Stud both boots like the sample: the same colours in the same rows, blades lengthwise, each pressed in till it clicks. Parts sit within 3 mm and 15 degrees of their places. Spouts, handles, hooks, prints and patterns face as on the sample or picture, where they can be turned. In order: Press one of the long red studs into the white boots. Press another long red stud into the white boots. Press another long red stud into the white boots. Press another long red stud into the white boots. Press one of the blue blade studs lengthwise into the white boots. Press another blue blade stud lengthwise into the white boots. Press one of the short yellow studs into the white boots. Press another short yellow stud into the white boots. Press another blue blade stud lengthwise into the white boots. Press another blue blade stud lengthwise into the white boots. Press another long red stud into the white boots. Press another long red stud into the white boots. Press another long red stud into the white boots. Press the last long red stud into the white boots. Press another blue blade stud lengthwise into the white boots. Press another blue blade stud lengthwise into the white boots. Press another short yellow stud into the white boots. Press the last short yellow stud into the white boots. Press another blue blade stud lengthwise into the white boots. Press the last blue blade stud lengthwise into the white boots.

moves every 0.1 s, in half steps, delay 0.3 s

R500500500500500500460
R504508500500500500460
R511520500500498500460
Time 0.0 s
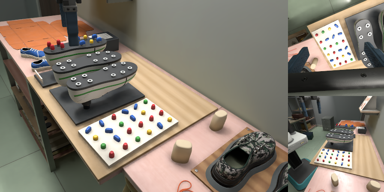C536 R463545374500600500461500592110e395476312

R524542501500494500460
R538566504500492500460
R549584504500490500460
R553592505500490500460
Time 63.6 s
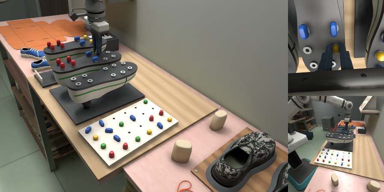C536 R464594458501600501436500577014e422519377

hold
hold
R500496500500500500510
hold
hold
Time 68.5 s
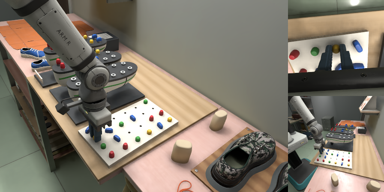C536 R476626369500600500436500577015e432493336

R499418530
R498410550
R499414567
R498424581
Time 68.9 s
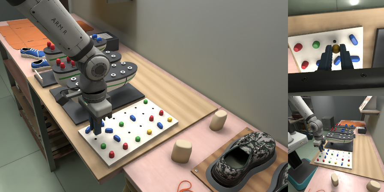C536 R476617370500600500436500577015e428490334

R499432589
R497442596
R497450600
R496458603
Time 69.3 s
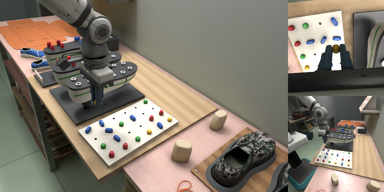C536 R476599385500600500436500577015e420487334

R497466607
R498474608
R499482610
R497490611
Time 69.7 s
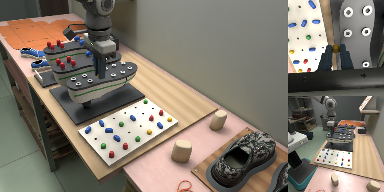C536 R475589406500600500436500577015e420490342

R496498609
R497506600
R496512588
R497512564
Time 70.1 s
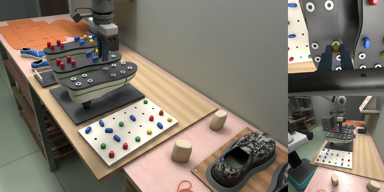C536 R474585429500600500436500577015e423498355

R498508539
R500502517
hold
hold
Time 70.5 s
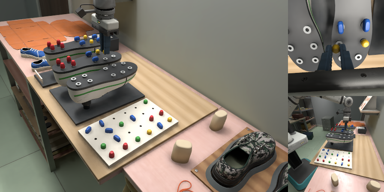C536 R473587445500600500436500577015e425510367

hold
R500512500
R500524500
R500528500
R500520500
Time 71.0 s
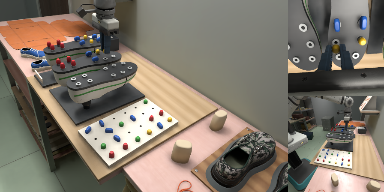C536 R473588446500600500436500577015e426512369

R499516498
R500514500
R500518500
R500520500
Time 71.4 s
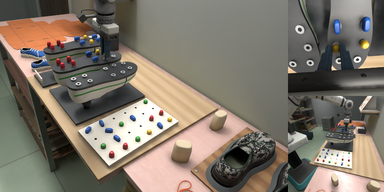C536 R473593446500600500436500577015e426513370

R500528500
R500538500
R500546500
R500554500
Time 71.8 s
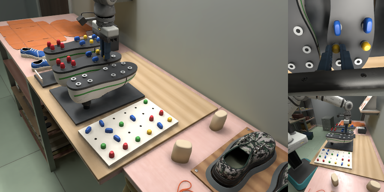C536 R473594446500600501436500577015e426513370

R500556500
R500552500
R500536500
R500520500
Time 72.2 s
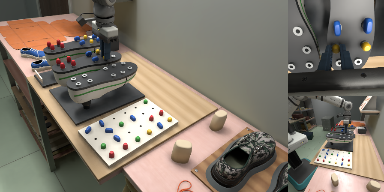C536 R473594446501600502436499577015e426513370

R500508500
R500500500
R500498500
hold
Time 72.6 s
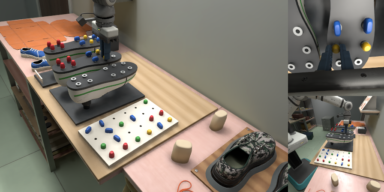C536 R473594446501600501436499577015e426513370

hold
R500496500498500501510
R500496500500500500509
R500496500500500500500
hold
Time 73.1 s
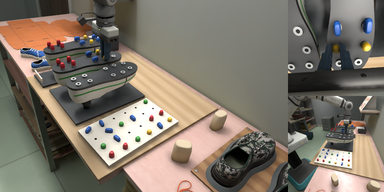C536 R473594446500600500436500577015e426513370

R500494500
R500480500
R502462495500508500500
R507448486500522500500
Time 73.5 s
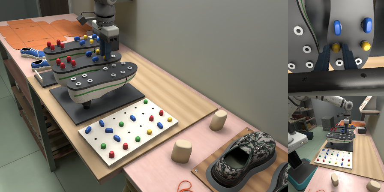C536 R473594446500600500436500577024e426513370

R515446473500532500500
R526454457500536500500
R532474444500538500500
R536492440500538500500
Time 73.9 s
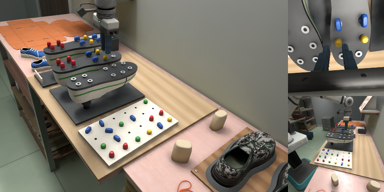C536 R474585444500600500444500583024e426511368

R536504438498538501500
R536512438498540501500
R535520441499540498500
R535524441499538498500
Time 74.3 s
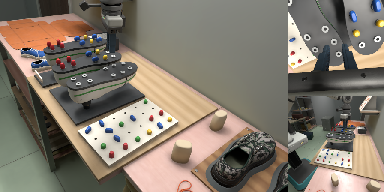C536 R481581433500600501469499595024e427505361

R533528442500538500500
R533532444500538500500
R532536444500540500500
R531540447500538500500
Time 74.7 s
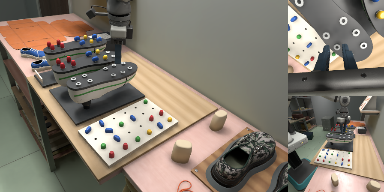C536 R489586419500600500500500600024e430502353

R529542450500538500500
R528544450500538500500
R526548453499540498500
R525552455499540498500
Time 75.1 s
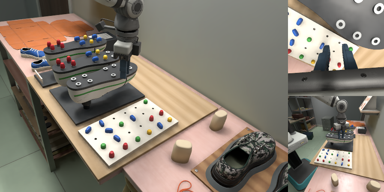C536 R495593410500600500525500597024e433501350

R522554459498538501500
R520558464500538500500
R516560470500536500500
R511556478500534500500
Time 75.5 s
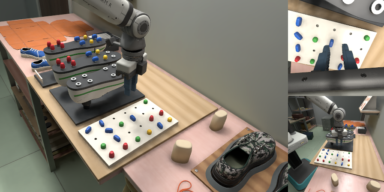C536 R501603400500600500551500586024e437502348

R506546487500526500500
R504532494499518498500
R501518497499510498500
hold
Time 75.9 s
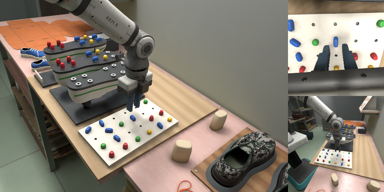C536 R504615395499600500571500570024e442506347

hold
hold
R500518500500500500500
R500536500500502500500
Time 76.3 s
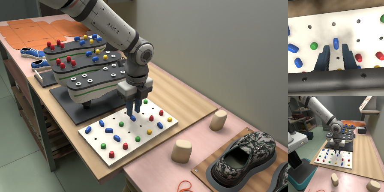C536 R505619394500600500576500566024e444508348

R500536500
R500520500
R500508500
hold
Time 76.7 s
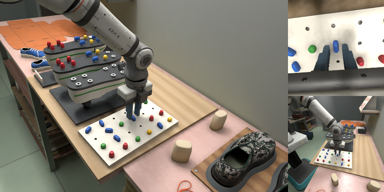C536 R505624394500600500576500565024e445510349

R500500500
R499498498500500500476
hold
R500500500
hold
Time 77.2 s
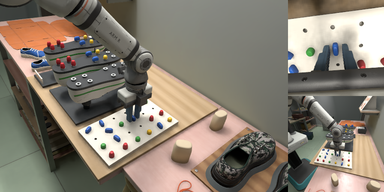C536 R505625394500600500576500565024e446511350

hold
hold
R500498500
R500486500500498500500
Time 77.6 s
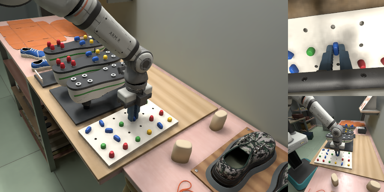C536 R505625394500600500576500565011e446511350

R500468500500494500500
R499442503500482500500
R497426508500470500500
R495418515500464500500
R490418519501462502500
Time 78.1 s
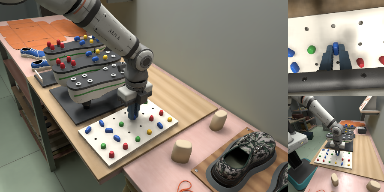C536 R505622394500600500575500566011e445510349

R487422527501462502500
R484426536500462500500
R480432547500462500500
R478438554500462500500
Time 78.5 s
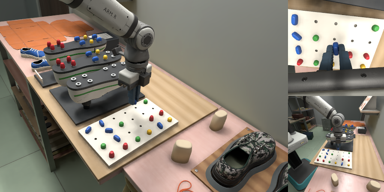C536 R503606397500600500557500582011e440504346

R474448560500462500500
R470458566500462500500
R468468571500462500500
R467476573501462502500
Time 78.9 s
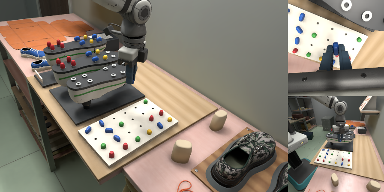C536 R499592406500600500532500595011e435501348

R468482575501462502500
R466488576500462500500
R466494576500462500500
R464500577500460500500
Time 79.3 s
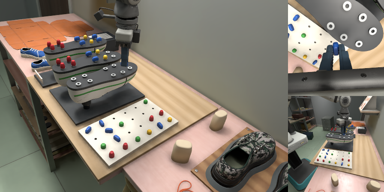C536 R493584420500600500505500600011e432503354

R466504576500460500500
R466508578502462499500
R466512576503462501500
R465514574501462502500
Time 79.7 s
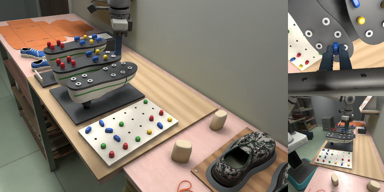C536 R486583436500600499477501597011e431510363

R469514568500466500500
R472516561500470500500
R481512544502478499500
R489508526502486499500
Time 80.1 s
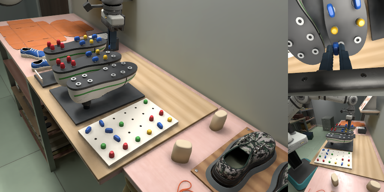C536 R478585451500600500451500587011e429520374

R494502511
hold
hold
hold
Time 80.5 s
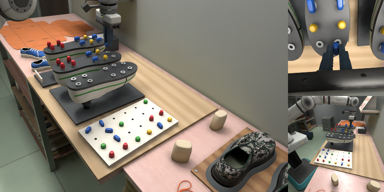C536 R474587461500600500437500578011e428529380

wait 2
R503512501
R503522501
R501526502
R500518500
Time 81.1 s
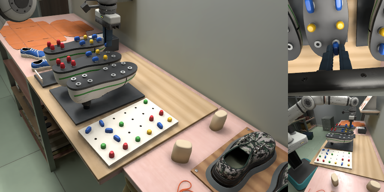C536 R474588462500600500437500577011e428529381

R500514500
R500514500
R499518498
R500526500
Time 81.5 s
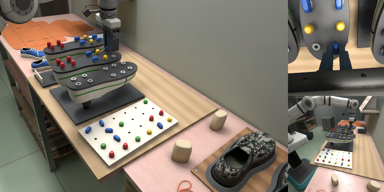C536 R474592462500600500437500577011e429530381

R500530500
R500538500
R500548500
R500556500
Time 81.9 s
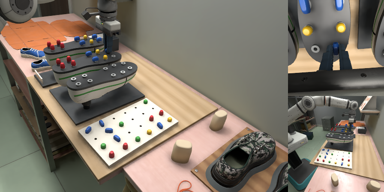C536 R474594462501600501437500577011e429530381

R500556500
R500554500
R500538500
R500520500
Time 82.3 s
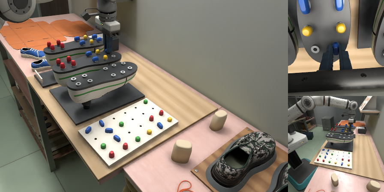C536 R474594462501600502437499577011e428530381

R500506500
R500498500
R500496500
hold
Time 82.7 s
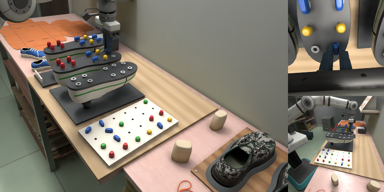C536 R474594462501600502437499577011e428530381

hold
R500496500498500501513
hold
hold
R500496500
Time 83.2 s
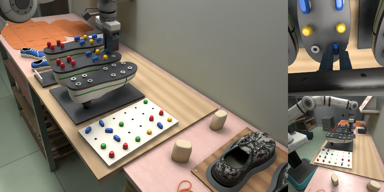C536 R474594462500600501437500577011e428530381

hold
hold
R499492498
R499480498500498500500
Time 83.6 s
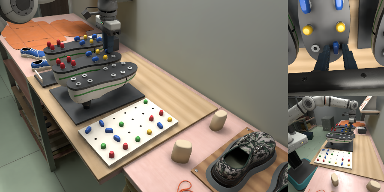C536 R474594462500600500437500577024e429530381

R500462494500490500500
R500444485500478500500
R501438470500468500500
R502446452500464500500
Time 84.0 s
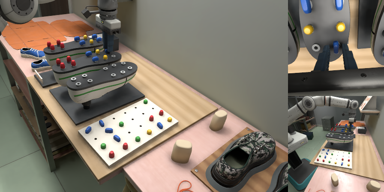C536 R474592462500600500436500577024e429530381

R503460438500462500500
R504472429500460500500
R505482425500460500500
R503492426500460500500
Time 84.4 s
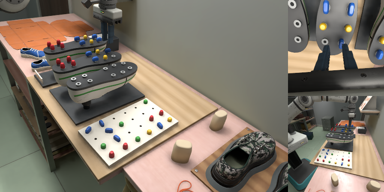C536 R474581456500600500422500563024e427521376

R505500425498462501500
R505506425498462501500
R505512425500460500500
R503516426500460500500
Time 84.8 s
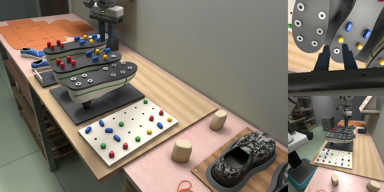C536 R475577441501600501407500538024e425506364

R503520426500460500500
R503524428498462501500
R504530429498462501500
R503534432500460500500
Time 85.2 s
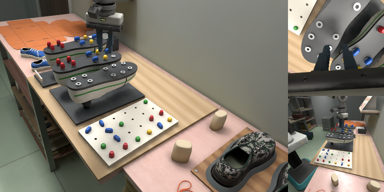C536 R476579425500600500401500510024e423497354

R502538435500460500500
R503540436500460500500
R504546440498460501500
R503550443500460500500
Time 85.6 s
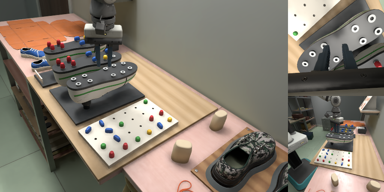C536 R477586411500600500402500482024e421492346

R503558443500466500500
R502572441500474500500
R502582445500484500500
R502584456
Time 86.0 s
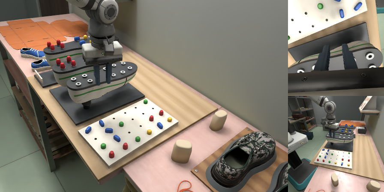C536 R478595398500600500411500455024e422490341

R501572470
R500552483
R500528494
hold
